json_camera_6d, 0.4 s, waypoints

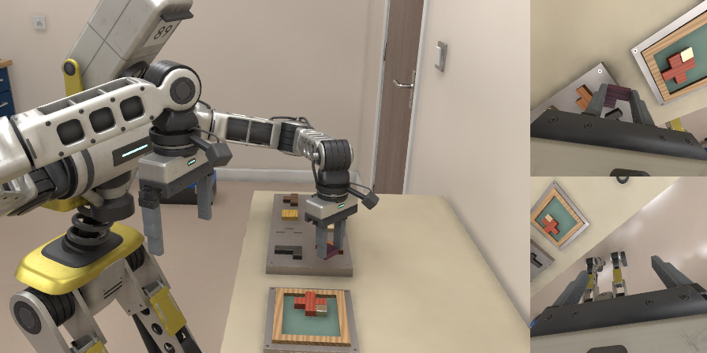R -122 75 741, 0 93 37, -46 33 -83, 110. L 138 151 1077, 1 93 37, -76 25 -60, 41. Base. Camera 620, 0 -93 -37
{"right": {"position": [-0.122, 0.075, 0.741], "rotation": [0.890, 0.171, -0.423, -0.456, 0.333, -0.825], "gripper": 0.110}, "left": {"position": [0.138, 0.151, 1.077], "rotation": [0.654, 0.280, -0.703, -0.756, 0.250, -0.605], "gripper": 0.041}, "base": [0.000, 0.000, 0.000]}

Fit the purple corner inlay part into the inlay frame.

{"right": {"position": [-0.122, 0.075, 0.741], "rotation": [0.890, 0.171, -0.423, -0.456, 0.334, -0.825], "gripper": 0.110}, "left": {"position": [0.136, 0.174, 1.020], "rotation": [0.920, 0.143, -0.365, -0.392, 0.343, -0.854], "gripper": 0.032}, "base": [0.000, 0.000, 0.000]}
